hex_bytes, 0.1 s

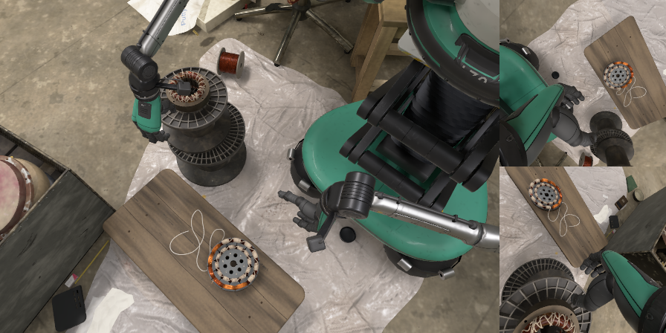R -228 805 516, 17 88 44, -33 48 -81, 52, tips 15 13 124, 21 82 125, 5 79 125, -13 79 122, -28 83 109. L 81 761 262, -65 58 49, -46 -82 35, 72, tips 15 -3 124, 21 -90 126, 3 -90 126, -13 -91 122, -28 -92 108. Camera 1181, -1 90 43, 100 2 0

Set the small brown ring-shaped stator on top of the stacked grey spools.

8437D871D7B98037FF60F8008008008008008008008008008008008008008008008008008018008008003FE800800800800800800800800800800800800800800800
